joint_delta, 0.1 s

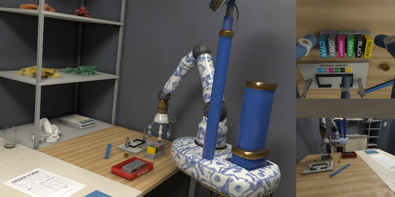R joints 22 32 29 126 -31 29 -50, 425 20 115, 0 0 -100, 16 99 0, 104, tips 0 -60 146, 52 30 146, -52 30 147. Torso joints 524. Base. Camera -920 1199 687, 77 -61 -19, -60 -79 10

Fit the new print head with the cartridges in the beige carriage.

R492510491498493493506501t500500500i500500500m500500500
